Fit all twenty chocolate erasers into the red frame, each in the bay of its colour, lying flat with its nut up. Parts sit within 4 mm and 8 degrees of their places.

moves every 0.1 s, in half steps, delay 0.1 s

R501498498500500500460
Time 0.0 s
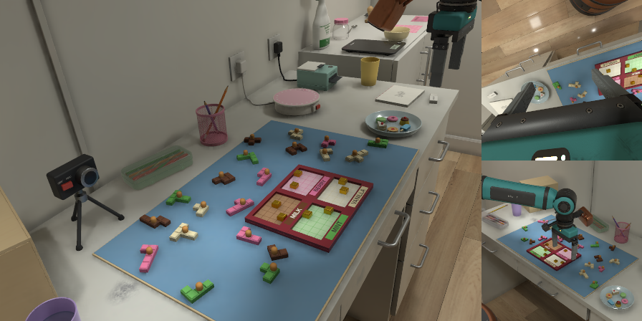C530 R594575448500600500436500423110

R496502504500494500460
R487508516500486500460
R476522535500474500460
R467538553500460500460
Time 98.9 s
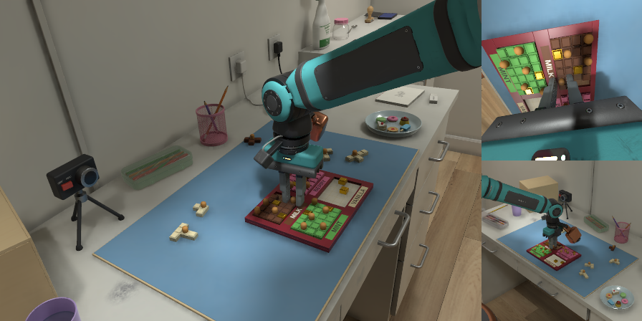C530 R512626419500600500413500550020

R501494498
R501482498
R500470500
R499460506
R495460520
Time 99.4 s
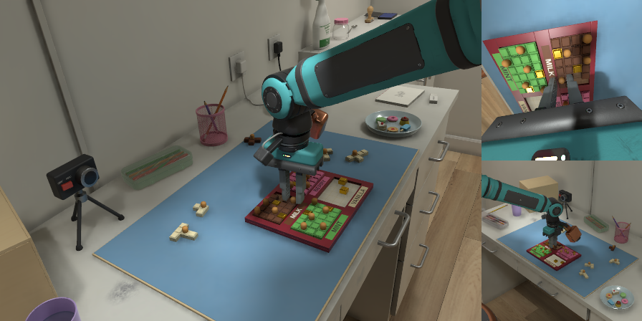C530 R512622419500600500413500550020

R487468552500498500500
R479480586
R472490618
R468494634
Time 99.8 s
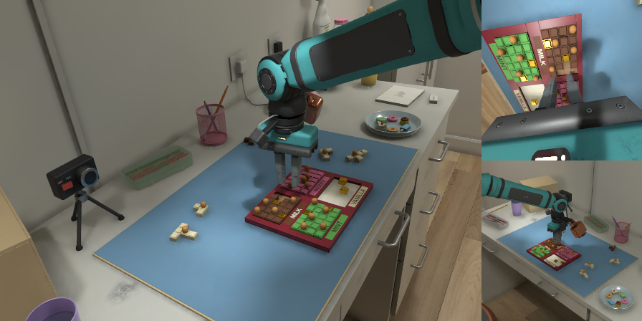C530 R509617430500600500413500549020

R465496641
R465498646
R463498645502498501500
R465498646
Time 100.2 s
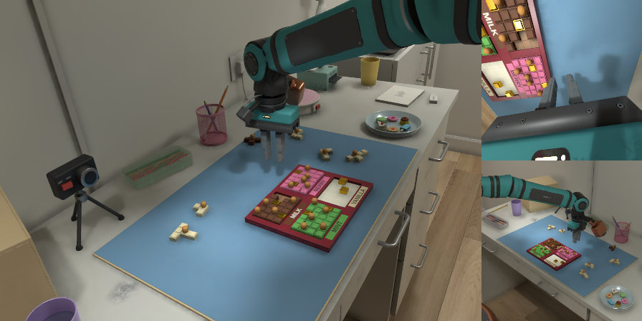C530 R503617456500600499413500549020

R464498643
R464500643
R466504633
R470508617500498500500
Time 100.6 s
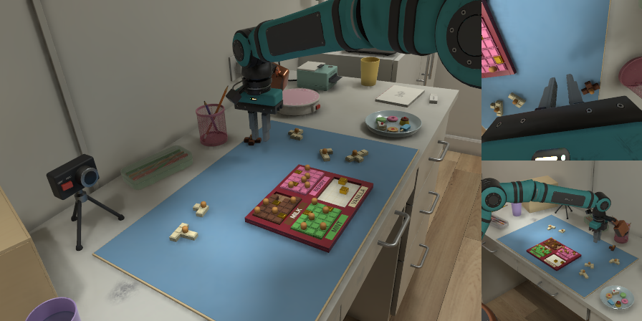C530 R497617480500600500412500548020

R478510588
R486510558
R493504528
hold
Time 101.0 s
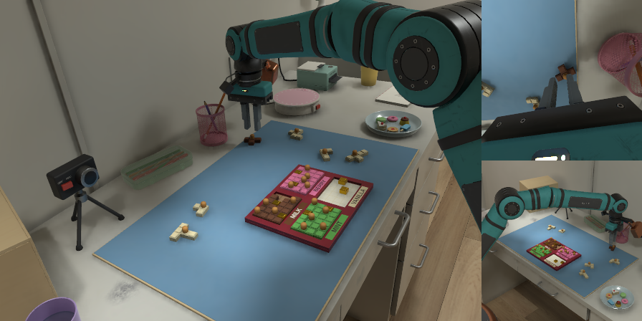C530 R493620498500600499412501547020

hold
hold
hold
R501498498
R501506498
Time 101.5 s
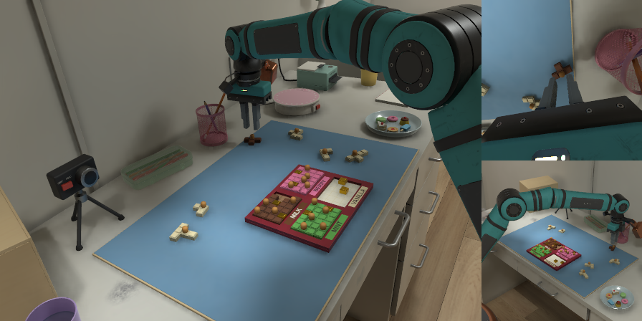C530 R492620500500600499412500547020

R501520498
R499532497
R499532497
R499524497
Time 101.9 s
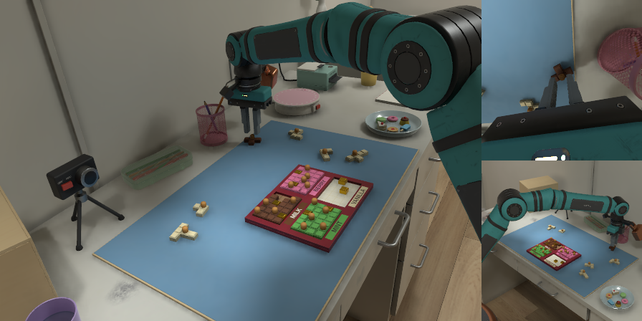C530 R492625500500600499412500547020

R501512498
R501504498
hold
R499498497502500501480
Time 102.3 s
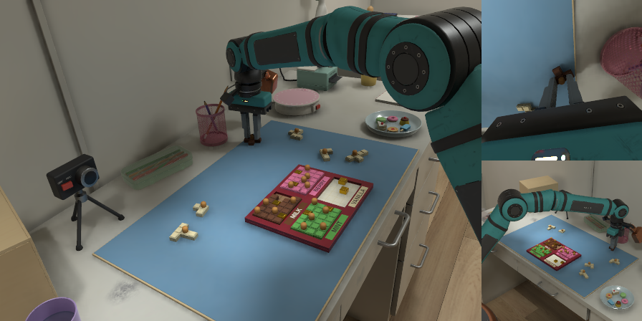C530 R492627500500600499412500547020

hold
hold
R501496498
R501490498
R501476498
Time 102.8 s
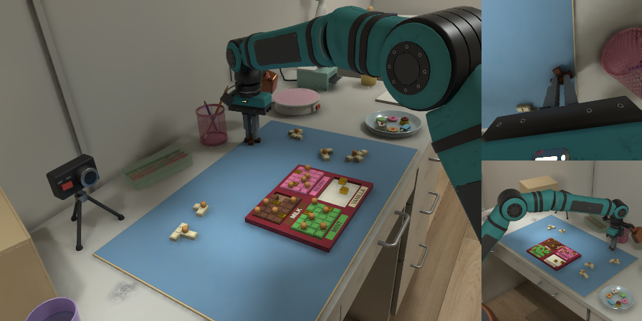C530 R492627500499600500412500547010

R501462494
R503448486500502500500
R507450463500506500500
R515460436501510498500
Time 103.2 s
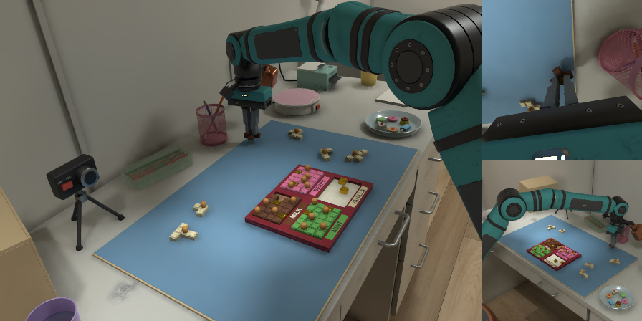C530 R492621498499600500412499548010

R522474403501514498500
R526486381500516500500
R530492370498518499500
R529496367498518499500
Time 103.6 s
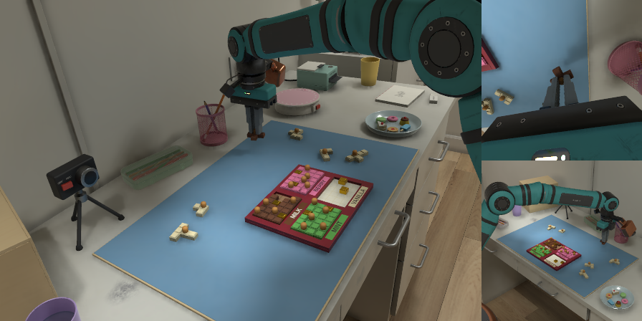C530 R496617484500600501416500554010

R527496366498518499500
R530496365500520500500
R530496365500520500500
R530498365500520500500
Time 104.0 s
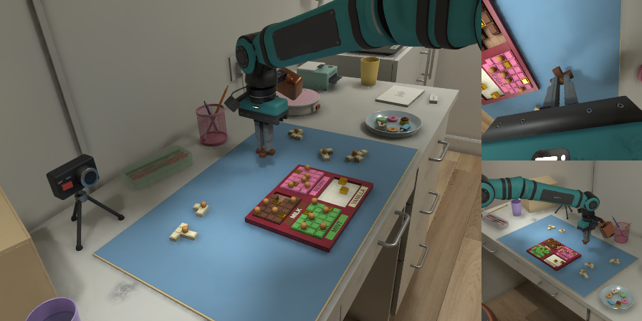C530 R501617460500600500423500564010

R529500371498518499500
R526500381498516499500
R520502403498514499500
R515504429
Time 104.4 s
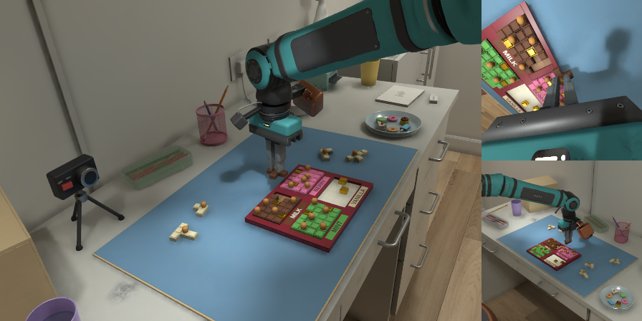C530 R506617434500600500433500574010

R508504457500506500500
hold
hold
hold
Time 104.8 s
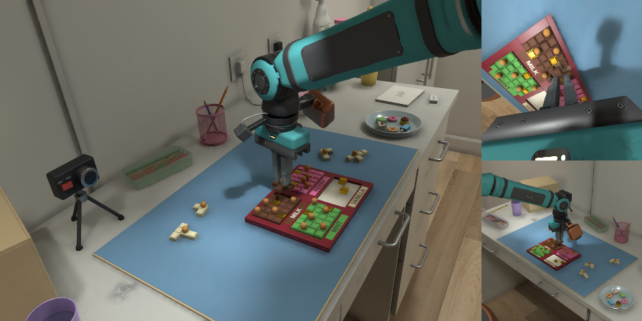C530 R508618427500600500435500576010

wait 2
R501510498
R500524500500502500500
R498530499
R498526499
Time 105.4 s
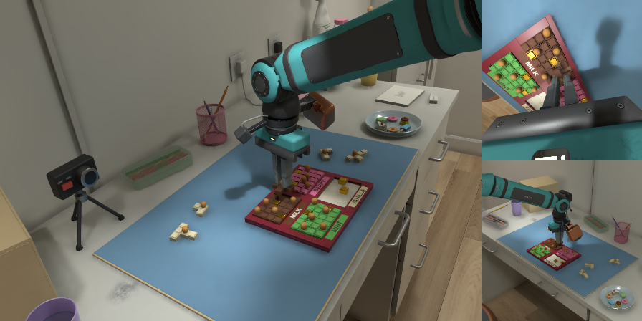C530 R508620427500600500436500576010

R501518498
R501514498
hold
R499510497
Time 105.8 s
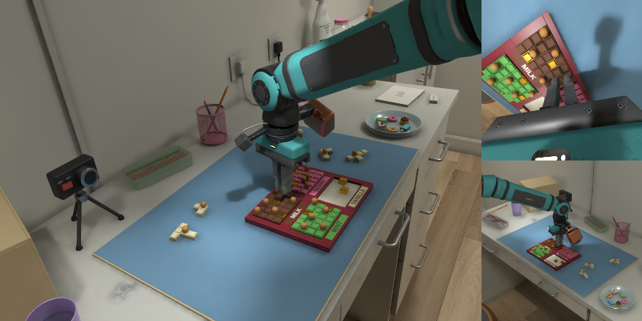C530 R508624427500600500436500577010

hold
hold
R501498498
R501498498499500502510
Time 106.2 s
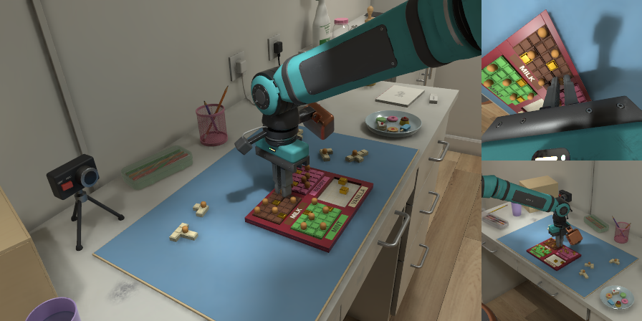C530 R508625427500600500436500577010

hold
hold
hold
R501494498
R501482498
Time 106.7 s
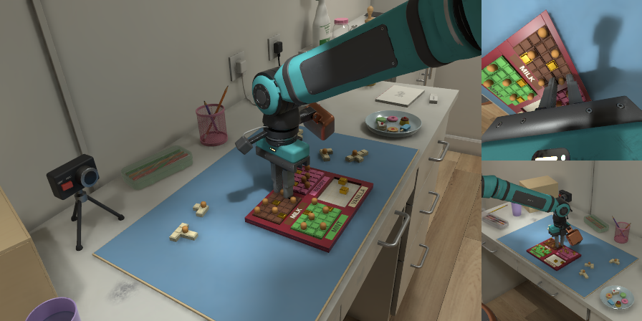C530 R508625427500600500436500577020

R499470497
R490462497500496500500
R477462497500490500500
R443470494501478498500
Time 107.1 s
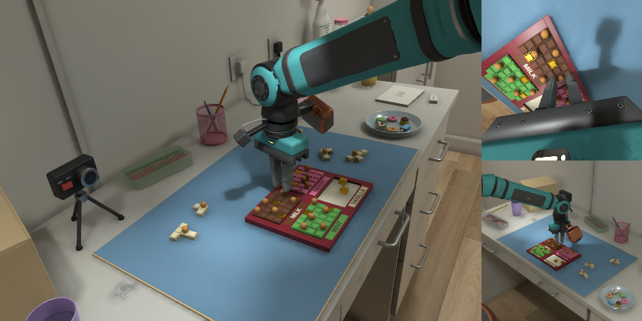C530 R507620427500600500435500576020

R409480490500466500500
R373490485500454500500
R358496484500446500500
R358502484500446500500
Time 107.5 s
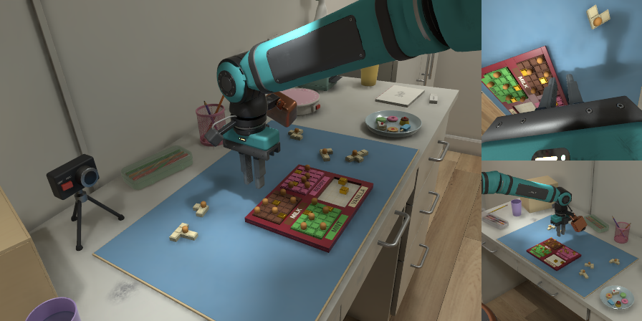C530 R486617425501600500417500555020

R373506485499452502500
R403510489499464502500
R435510492501476503500
R467506495501488503500
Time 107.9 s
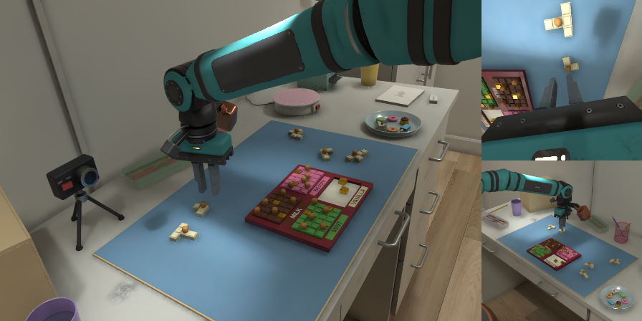C530 R466619423501600500405501533020

hold
hold
hold
R502514501
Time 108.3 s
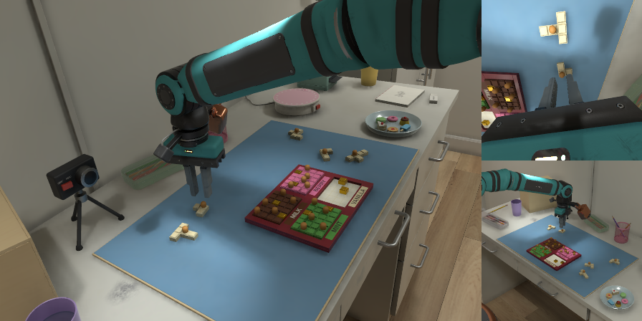C530 R464620423500600500405500531020

R502528501
R502536501
R501530498
R501520498
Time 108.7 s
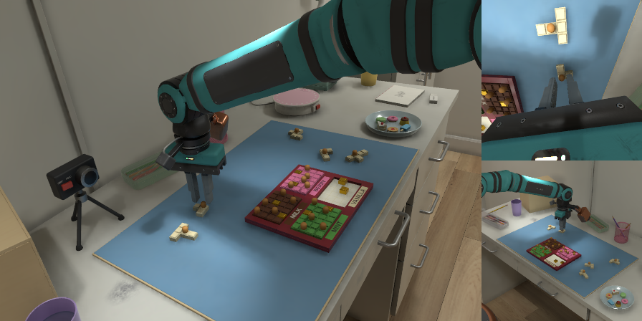C530 R464625423500600500405500531020

R501510498
hold
R501500498500500500480
hold
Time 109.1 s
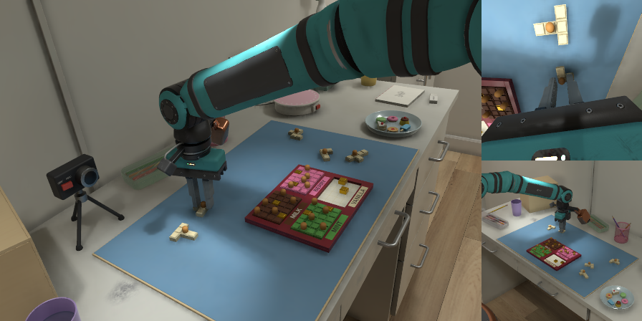C530 R464627423500600500405500531011

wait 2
R501496498
R501486498
R503472499
R511454501
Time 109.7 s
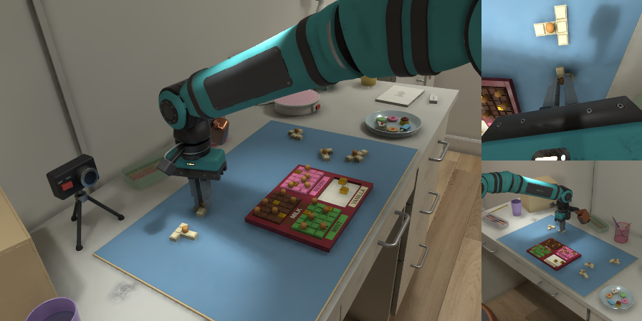C530 R464627423500600500405500531010

R523448503
R557454506500504500500
R591468510500506500500
R625482514500510500500
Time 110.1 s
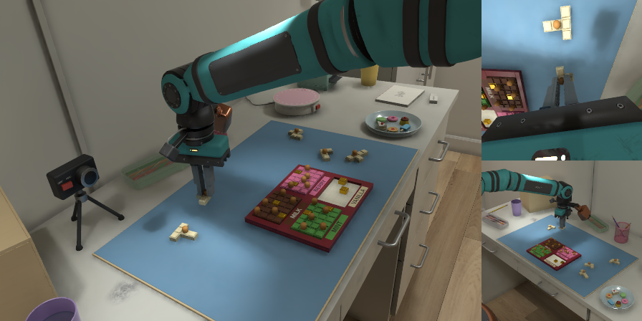C530 R468619424500600500405500531010

R642490516500510500500
R650496517501510498500
R655496517501510498500
R655498517501510498500
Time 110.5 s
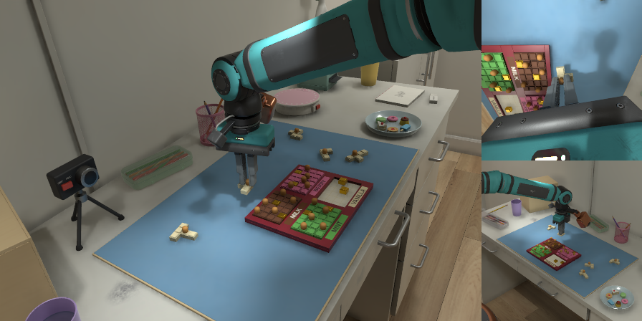C530 R496617427499600500407499538010

R655498517501510498500
R655498517501510498500
R653498517501510498500
R642500516501510498500
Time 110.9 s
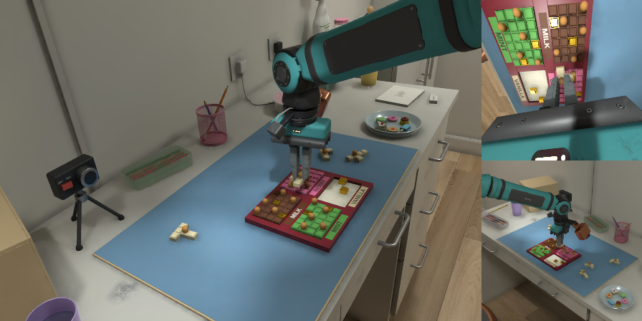C530 R524617430499600500410499544010

R625502514501508498500
R596506510501506498500
R565504508501504498500
R534502504
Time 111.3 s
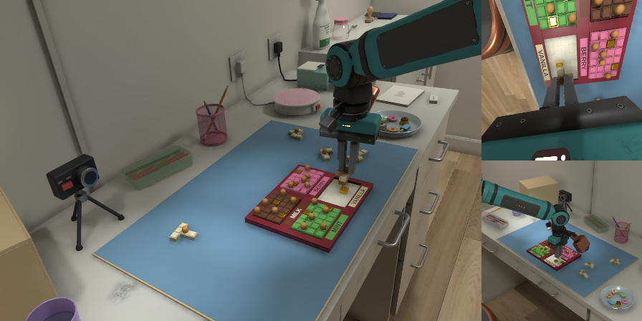C530 R546618432499600500413499549010

hold
hold
hold
R499512497
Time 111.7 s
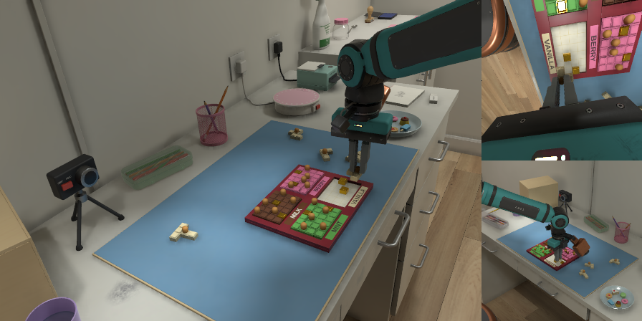C530 R548618433500600500413500549010

R499526497
R499532497
R501524498
R501518498
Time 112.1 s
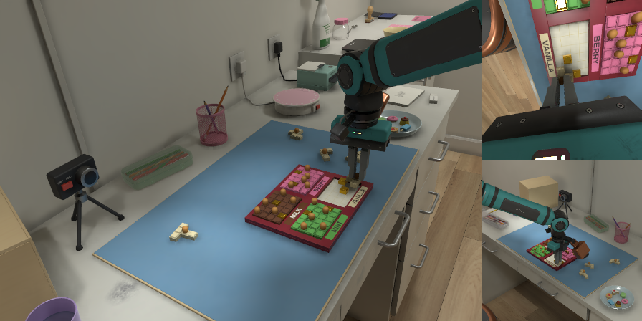C530 R548623433500600500413500549010

R502514496
R501512498
hold
hold
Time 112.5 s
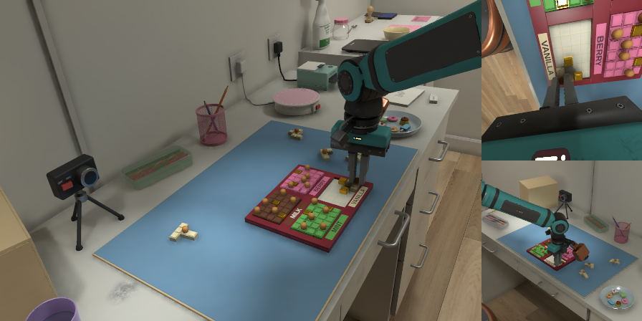C530 R548625433500600500413500549010

R501500498500500500510
hold
hold
hold
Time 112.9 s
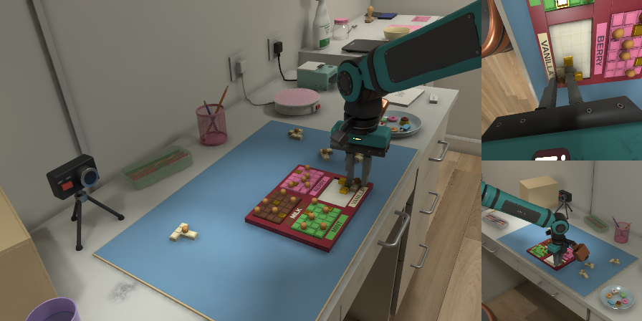C530 R549626433500600499413500549020

R499494497
R499484497
R500470500
R503460508500492500500
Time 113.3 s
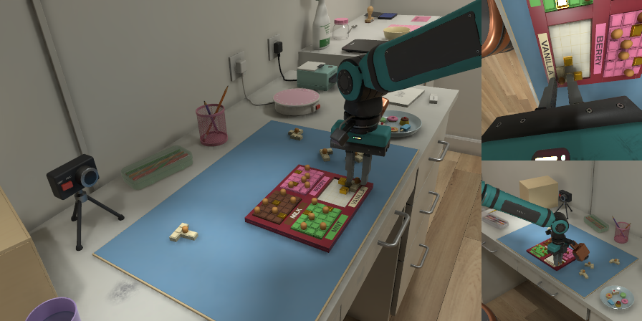C530 R548623433500600500413500549020

R505460525500480500500
R514468565502450501500
R521480605500420500500
R526494634500400500500
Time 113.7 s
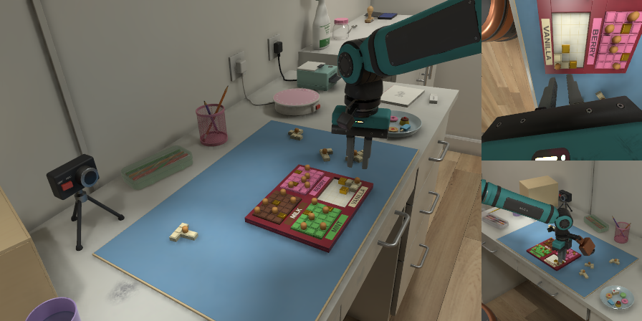C530 R551618443500600500403500523020

R527506637500398500500
R523510610502418501500
R517510573502442501500
R509504536502470501500
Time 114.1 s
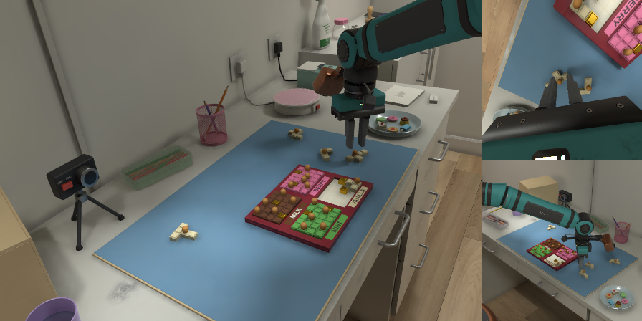C530 R555620465500600499405500470020

R503500513
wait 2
R501498498
hold
R501506498
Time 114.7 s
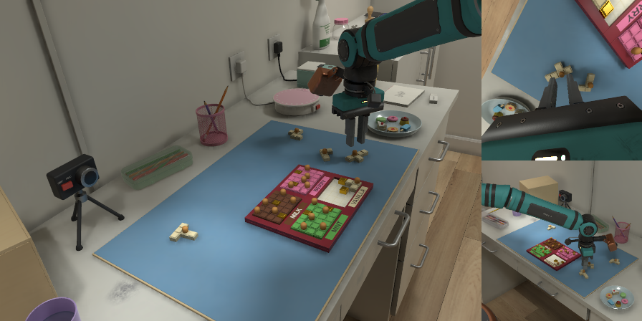C530 R555620467500600500406500465020

R500520496
R500530496
R499532497
R501524498
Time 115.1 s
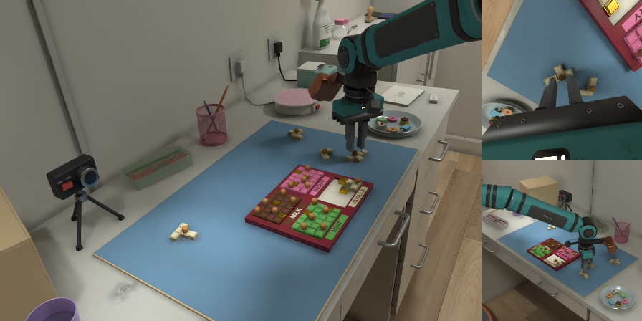C530 R555625467500600500406500465020

R501514498
hold
R499500497
R499498497501500498480
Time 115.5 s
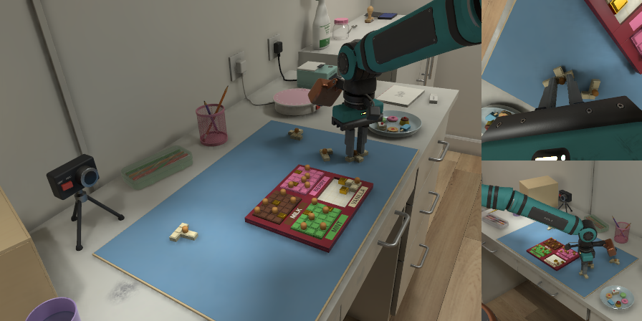C530 R555627467500600500406500465020

hold
hold
hold
R501490498
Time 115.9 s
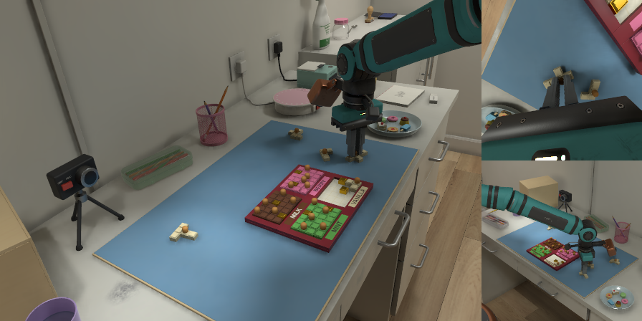C530 R555627467500600500406500465010

R501478498
R500462496500502500500
R499450493500508500500
R496450482500526500500
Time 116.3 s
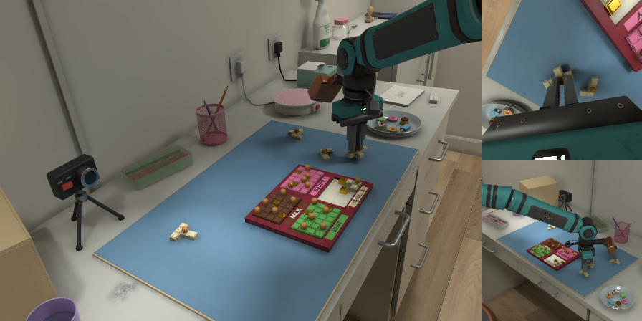C530 R555622466500600500406500467010

R490460470502550501500
R487476455500574500500
R484486447500590500500
R483492440500600500500
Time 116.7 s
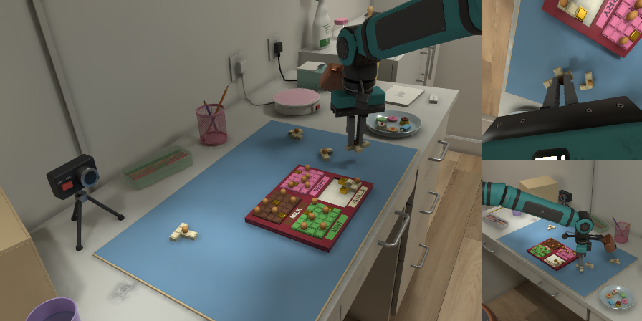C530 R553617460500600500400500507010

R481496439500604500500
R482496437500606500500
R482498437500606500500
R482498437500606500500
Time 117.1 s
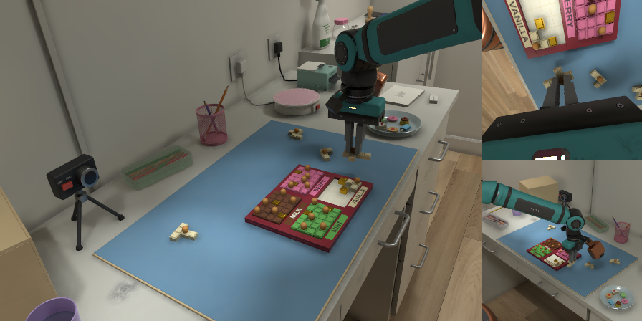C530 R550617449500600500427500568010

R481498439500606500500
R481498439498606499500
R481496439498604499500
R481496439498604499500
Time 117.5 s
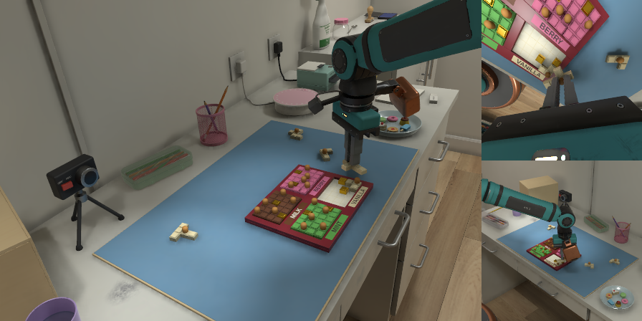C530 R547617439500600500478500597010

R484496438500606500500
R483500440500602500500
R485500445499594502500
R487504455499576502500
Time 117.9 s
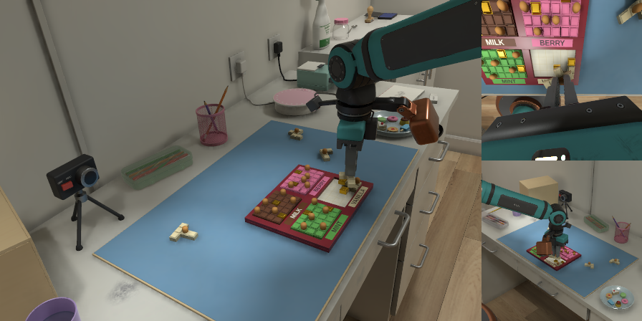C530 R543617427500600500549499587010

R491504469499554502500
R495504479500532500500
hold
R500498496500506500500
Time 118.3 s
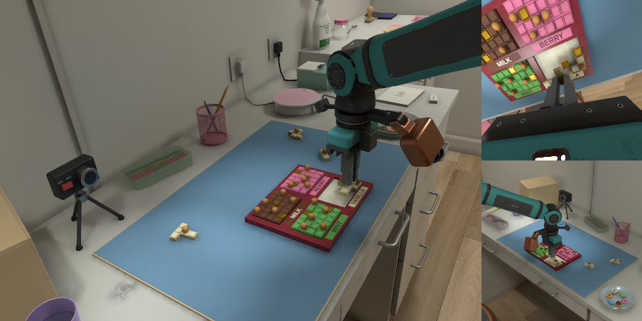C530 R542618423500600500570500572010

hold
hold
hold
R499512497
R499524497500502500500
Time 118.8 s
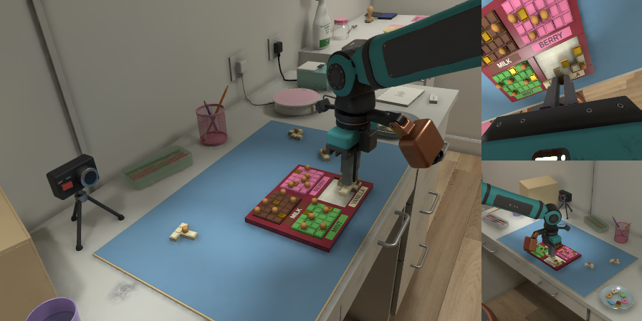C530 R542618423500600500570500571010

R499530497
R501526498
R501520498
R501516498
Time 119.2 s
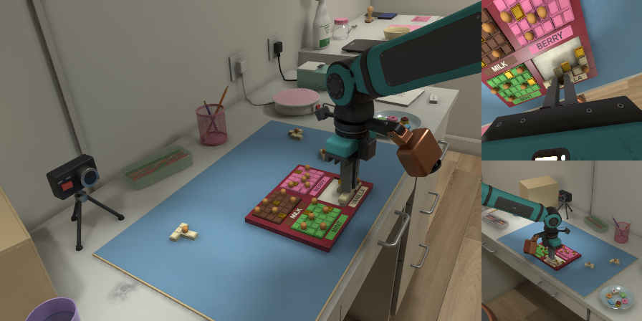C530 R541623423500600500571500571010

hold
hold
hold
R501500498500500500510
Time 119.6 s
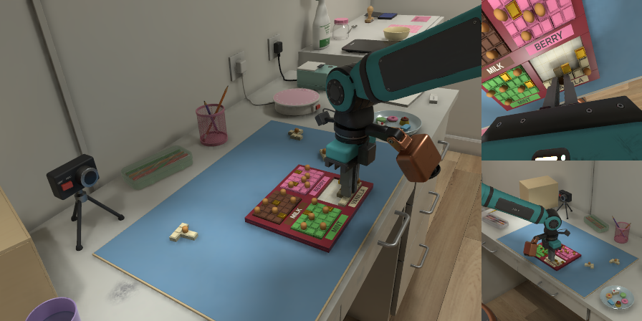C530 R542625423500600500571500571010

hold
hold
hold
R501488498
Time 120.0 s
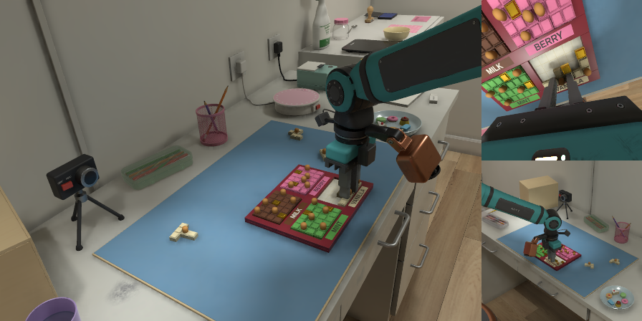C530 R542626423500600500571500571020

R501476498
R499464502
R497460510
R497464532500502500500
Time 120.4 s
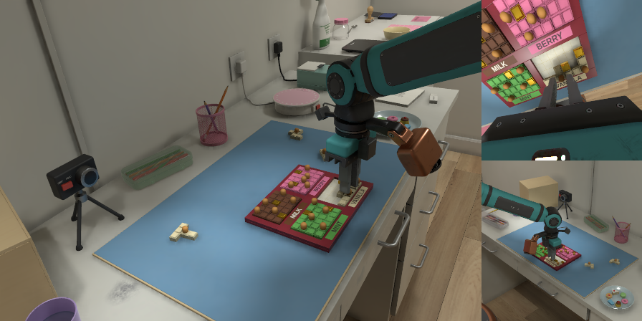C530 R542621423500600500571500571020

R496474561500504500500
R493484590500506500500
R490492614500506500500
R488498626502506501500
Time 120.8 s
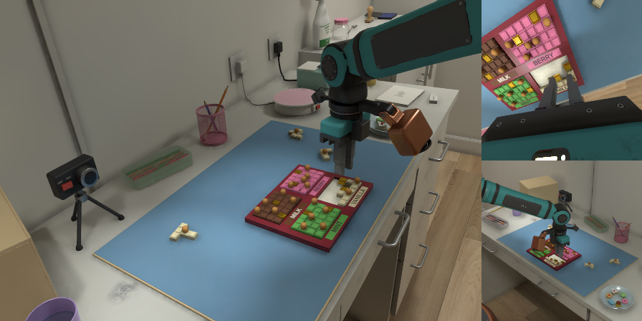C530 R540617436500600500573500569020

R490500631502506501500
R491502625502508501500
R490504614
R492508592501506498500
